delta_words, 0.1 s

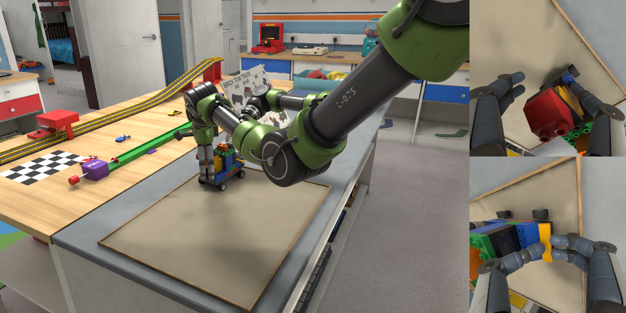R -9 481 1033, -28 90 -33, 53 43 73, 7, tips 0 -12 129, 12 11 130, -12 11 131. L -97 453 909, 1 100 -6, -14 6 99, 71, tips 0 45 146, 12 -43 146, -12 -44 146. Base. Camera 533, -1 41 91, 100 3 0

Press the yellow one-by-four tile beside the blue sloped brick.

R up 1 open 3t500498500i500502500m500502500 L down 4 near 2 tipnear 1 open 1t500501500i500500500m500500500 B500500500
